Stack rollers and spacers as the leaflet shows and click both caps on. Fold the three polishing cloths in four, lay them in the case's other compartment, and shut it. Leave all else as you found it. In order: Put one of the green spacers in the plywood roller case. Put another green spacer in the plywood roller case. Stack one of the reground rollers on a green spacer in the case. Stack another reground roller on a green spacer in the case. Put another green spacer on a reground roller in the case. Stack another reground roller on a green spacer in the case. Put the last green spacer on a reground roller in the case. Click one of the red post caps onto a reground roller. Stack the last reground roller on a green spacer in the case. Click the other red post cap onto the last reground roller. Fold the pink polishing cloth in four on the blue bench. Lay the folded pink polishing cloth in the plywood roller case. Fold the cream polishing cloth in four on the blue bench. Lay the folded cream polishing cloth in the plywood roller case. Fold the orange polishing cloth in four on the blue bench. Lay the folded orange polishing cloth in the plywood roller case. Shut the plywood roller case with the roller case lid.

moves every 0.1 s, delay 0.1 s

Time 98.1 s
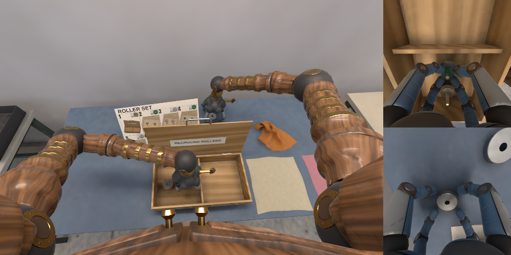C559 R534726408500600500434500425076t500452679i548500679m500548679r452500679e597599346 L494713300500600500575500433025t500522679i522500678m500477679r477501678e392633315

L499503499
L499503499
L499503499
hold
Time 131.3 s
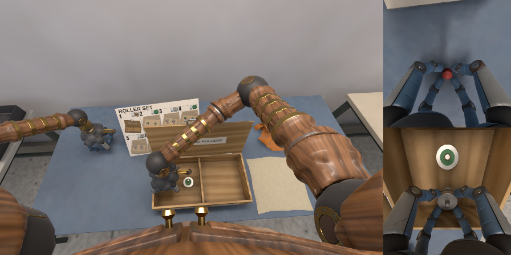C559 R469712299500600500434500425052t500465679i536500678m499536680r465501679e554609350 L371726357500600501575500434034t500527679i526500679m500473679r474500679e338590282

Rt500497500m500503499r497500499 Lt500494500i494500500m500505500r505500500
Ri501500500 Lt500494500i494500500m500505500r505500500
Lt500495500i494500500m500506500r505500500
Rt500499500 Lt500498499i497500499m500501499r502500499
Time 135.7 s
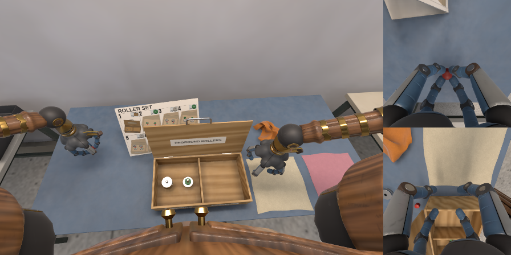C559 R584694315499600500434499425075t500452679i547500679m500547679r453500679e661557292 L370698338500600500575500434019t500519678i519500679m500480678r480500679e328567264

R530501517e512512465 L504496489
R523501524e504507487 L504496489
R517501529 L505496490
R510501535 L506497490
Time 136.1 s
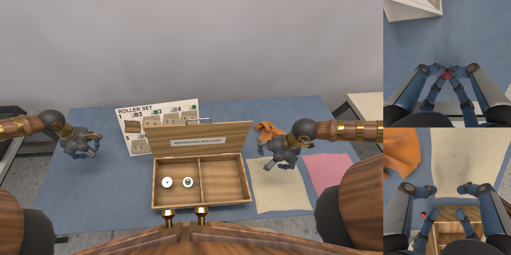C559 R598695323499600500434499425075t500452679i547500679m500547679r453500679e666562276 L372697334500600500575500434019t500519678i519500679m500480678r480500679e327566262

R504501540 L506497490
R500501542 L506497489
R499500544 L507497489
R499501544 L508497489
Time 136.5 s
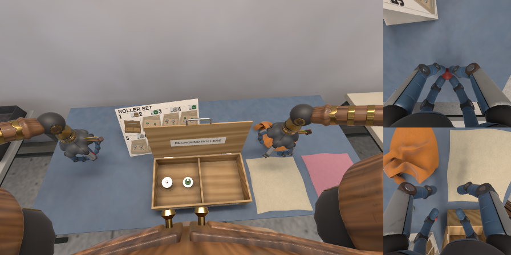C559 R601696340500600499434499425075t500452679i547500679m500547679r453500679e663562286 L375696329500600500575500433019t500519678i519500679m500480678r480500679e327565259

R499501544 L508497490
R499501545 L508498491
R498501545e484507530 L509499490
R497501543e484508528 L510499490
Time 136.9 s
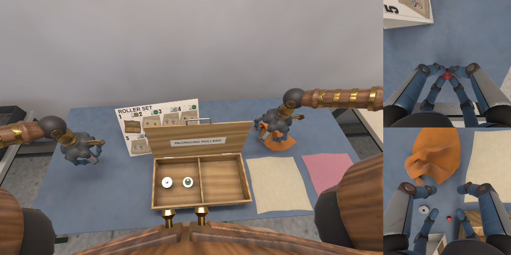C559 R600697360500600499434499425075t500452679i547500679m500547679r453500679e658565299 L378695325500600500575500434019t500519678i519500679m500480678r480500679e327564257

R495501540e484508526 L510499491
R490502534 L510499491
R483504528 L511499490
R475506520 L510499491
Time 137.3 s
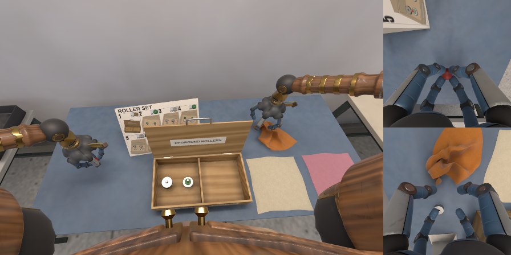C559 R598697378500600499434499425075t500452679i547500679m500547679r453500679e651567310 L383694321500600500575500434019t500519678i519500679m500480678r480500679e326564256

R469507513 L511499491
R462509507e478511525 L511500490
R459510503e477512524 L511500490
R459513500e477515522 L511500491m501524485r527499483
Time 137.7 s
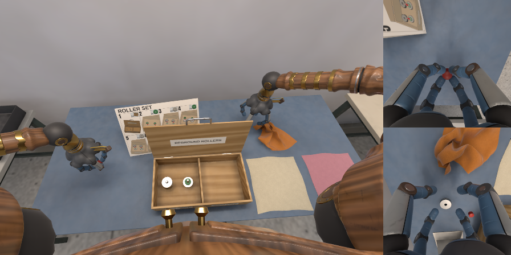C559 R584701385500600499434499425075t500452679i547500679m500547679r453500679e642572320 L387694318500600500575500434019t500519678i519500679m500480678r480500679e326566255

R463517499e478518519 L510500492
R474521499e482519514 L510499492
R485523498e486519509 L508498493
R493521497e491515505 L506499495
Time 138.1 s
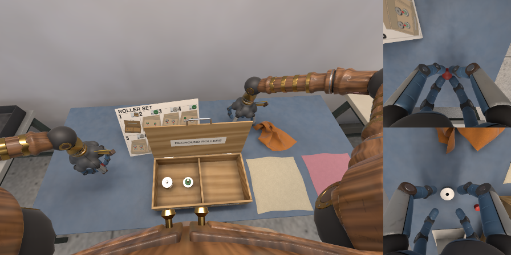C559 R569709386500600500434500425075t500452679i547500679m500547679r453500679e634580328 L392694314500600500575500434019t500519678i519500679m500480678r480500678e327568255

R495515497 L505499496
R498507499 L503499497
hold
hold
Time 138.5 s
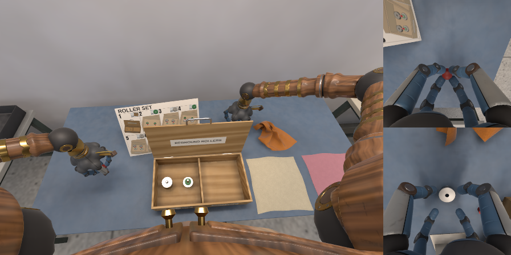C559 R566715385500600500434500425075t500452679i547500679m500547679r453500679e631584330 L394694313500600500575500433019t500519678i519500679m500480678r480500678e327568255

hold
L501500499
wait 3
R500503499
R499508499
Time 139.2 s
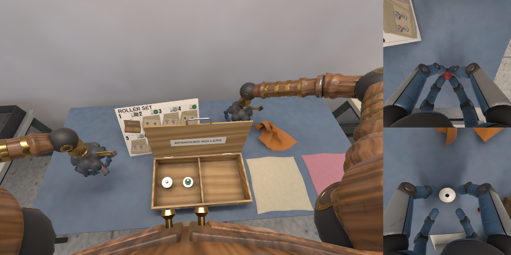C559 R566716386500600500434500425075t500452679i547500679m500547679r453500679e631584330 L394694313500600500575500434019t500519678i519500679m500480678r480500678e327568255

R500511499
R501512499
R501512499
R500512498
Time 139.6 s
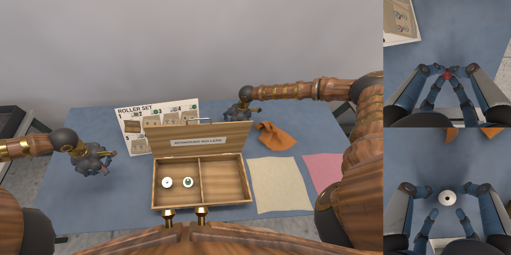C559 R566721386500600500434500425075t500452679i547500679m500547679r453500679e630588330 L394694313500600500575500434019t500519678i519500679m500480678r480500678e327568255

R500510499
R500508499 Lm500524486r526500484
R500506499
R501503499
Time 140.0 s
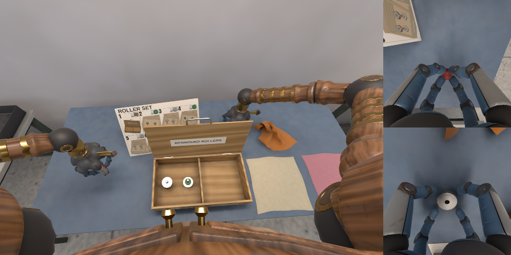C559 R566725385500600500434500425075t500452679i547500679m500547679r453500679e628591330 L394694313500600500575500434019t500519678i519500679m500480678r480500678e327568255

hold
R501500499t500503500i496500500m500497500r504500500
Rt500505500i494500500m500494500r506500500
Rt500505500i494500500r506500500
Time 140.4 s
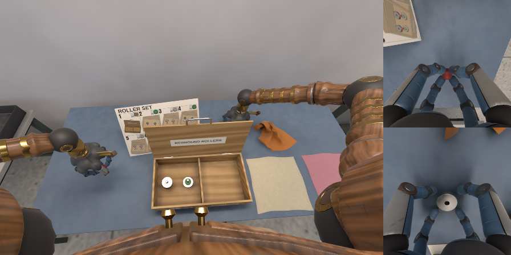C559 R566726385500600500434500425073t500454679i546500679m500546679r454500679e628592330 L394694313500600500575500434019t500519678i519500679m500480678r480500678e327568255

Rt500505500i494500500m500494500r506500500
Rt500505500i494500500m500494500r506500500
Rt500505500i494500500m500494500r506500500
Rt500505500i494500500m500494500r506500500
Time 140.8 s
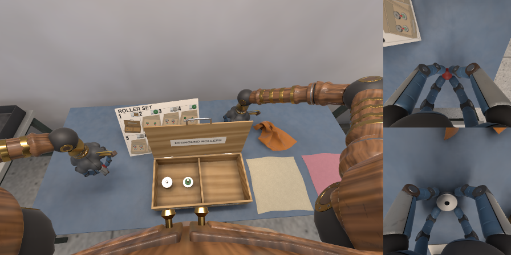C559 R566726385500600500434500425059t500461679i538500679m500539679r462500679e628592330 L394694313500600500575500434019t500519678i519500679m500480678r480500678e327568255

Rt500505500i494500500m500494500r506500500
Rt500505500i494500499m500494499r501500499
Rt500501500i497500499m500498499r503500499
Rt500505498i491500496m500492496r510500496
Rt500509495i485501493m500485493r517500493
Rt500512494i480501491m500480491r521500491
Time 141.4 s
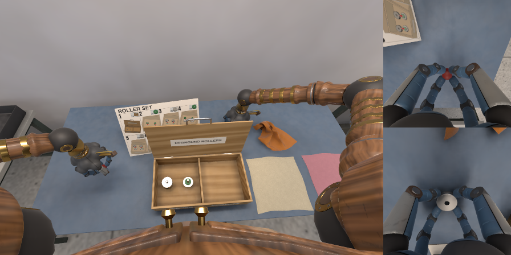C559 R566726385500600500434500425050t500465679i534500680m500535679r464500680e628592330 L394694313500600500575500434019t500519678i519500679m500480678r480500678e327568255

hold
Ri481500491
Rm500482492r520501491
hold
hold
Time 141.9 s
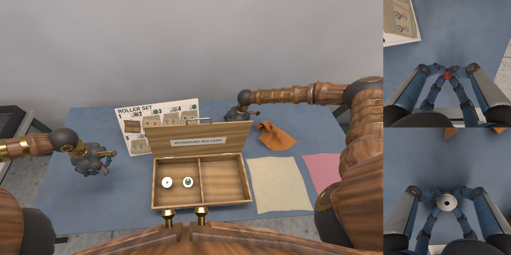C559 R566726385500600500434500425048t500466678i533500679m500534679r466500679e628592330 L394694313500600500575500434019t500519678i519500679m500480678r480500678e327568255

hold
hold
R500498500
hold
R500498499
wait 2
R502492499
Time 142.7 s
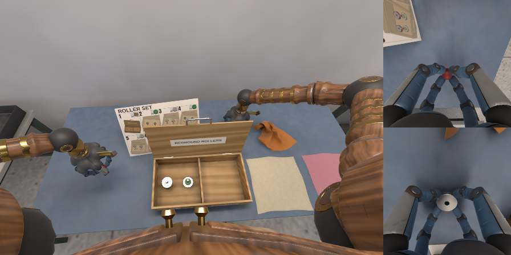C559 R566726385500600500434500425048t500466678i533500679m500534679r466500679e628592330 L394694313500600500575500434019t500519678i519500679m500480678r480500678e327568255

R502484500e503487501
R503476500
R505470499
R514467499
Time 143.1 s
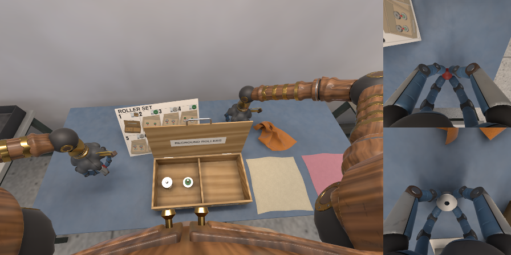C559 R567719386500600500434500425048t500466678i533500679m500534679r466500679e630588330 L394694312500600500575500434019t500519678i519500679m500480678r480500678e327569255

R524468497
R534473496e520479485
R540478494e521480482
R541480492e521482480
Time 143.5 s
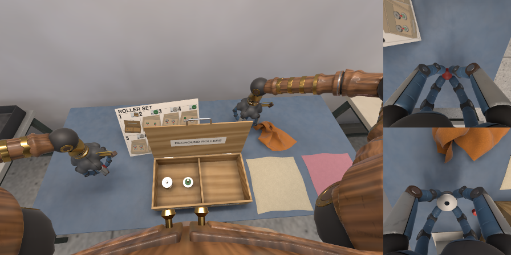C559 R578706385500600500434500425048t500466678i533500679m500534679r466500679e638578324 L394694313500600500575500434019t500519678i519500679m500480678r480500678e327569255

R538481489e520484479
R533483484e519485478 L500499499
R526486478e518486477
R520489471e516488478
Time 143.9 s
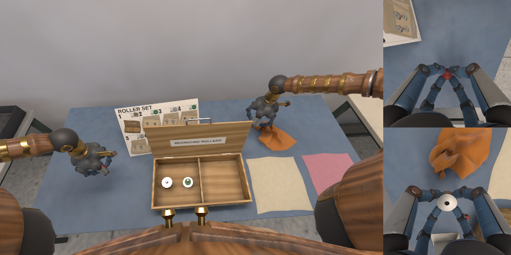C559 R594699379500600500434500425048t500466678i533500679m500534679r466500679e648570314 L394694313500600500575500434019t500519678i519500679m500480678r480500678e326569255

R514492465i482499492m501482492r520502491e515488478
R509494460e514490478
R505495456e513491477
R503497453e513494475 Lt499484491i472499482m499524486r526501484
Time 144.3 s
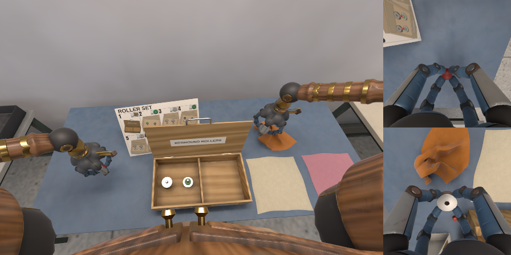C559 R599696363500600501434500425048t500466678i533500679m500534679r466500679e656564302 L394694313500600500575500434019t500519678i519500679m500480678r480500678e326568255

R502497452e513494474 Le500501502
R502497452e512494474 Le500501502
R502497453e511495473
R501498453e510497473
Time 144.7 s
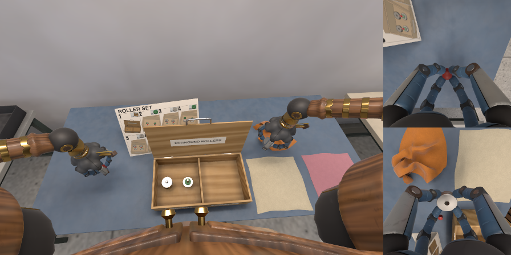C559 R600695342500600501434501425048t500466678i533499679m500534679r466500679e662561290 L393694313500600500575500434019t500519678i519500679m499480678r480500678e326569255

R499497455e509497474
R494497459e506500480
R487498464
R479498472
